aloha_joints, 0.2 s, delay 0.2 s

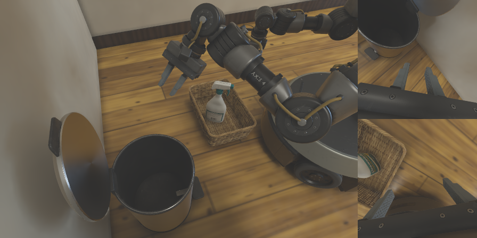R joints 8 -3 -23 89 6 -98 17, 441 -119 276, 0 0 -100, 0 -100 0, 110. L joints 26 28 -20 100 9 -102 -91, 591 430 486, 35 46 -82, 94 -17 30, 35. Torso joints 357. Camera 350 792 902, 30 -52 -80, -88 -48 -2
[0.452, 0.496, -0.355, 1.748, 0.157, -1.788, -1.590, 0.32, 0.142, -0.044, -0.394, 1.561, 0.099, -1.709, 0.298, 1.00, 0.357]

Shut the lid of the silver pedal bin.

[0.574, 0.510, -0.104, 1.604, 0.207, -1.820, -1.615, 0.32, 0.142, -0.044, -0.394, 1.561, 0.099, -1.709, 0.298, 1.00, 0.357]
